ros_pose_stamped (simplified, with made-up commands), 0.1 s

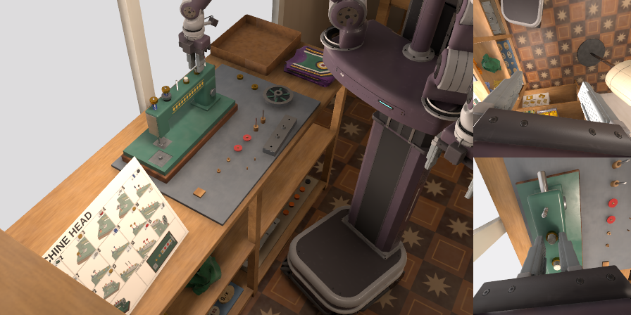R 379 -528 247, 1 -1 -100, -35 94 -1, 24. L 294 358 432, 0 0 -100, 0 100 0, 94. Base. Camera 1072 623 1230, -41 -55 -73, -80 60 -1
right_pose: {position: {x: 0.3792, y: -0.5282, z: 0.2472}, orientation: {x: -0.177, y: 0.984, z: -0.007, w: 0.002}}
right_gripper: {position: 0.0244}
left_pose: {position: {x: 0.2944, y: 0.3581, z: 0.4318}, orientation: {x: 0.000, y: -1.000, z: 0.000, w: 0.001}}
left_gripper: {position: 0.0940}
base: {forward: 0.0000, left: 0.0000, turn_left: 0.000}

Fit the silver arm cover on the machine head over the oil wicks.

right_pose: {position: {x: 0.3741, y: -0.5194, z: 0.2660}, orientation: {x: -0.177, y: 0.984, z: -0.007, w: 0.001}}
right_gripper: {position: 0.0624}
left_pose: {position: {x: 0.2942, y: 0.3583, z: 0.4317}, orientation: {x: 0.000, y: -1.000, z: 0.000, w: 0.001}}
base: {forward: 0.0001, left: 0.0000, turn_left: 0.000}
